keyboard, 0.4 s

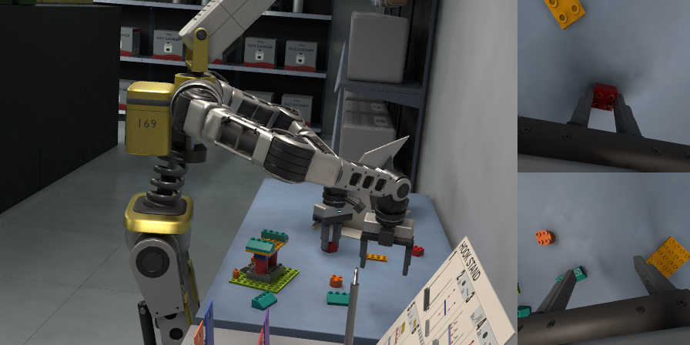R 335 575 1551, 5 98 19, 96 1 -28, 87. L 251 656 1909, 0 100 1, -80 0 -60, 30. Base. Camera 675, 2 23 97, 100 -7 0

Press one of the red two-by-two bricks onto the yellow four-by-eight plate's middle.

R> d50 f17 s33 i2 e30 l1 L> x10
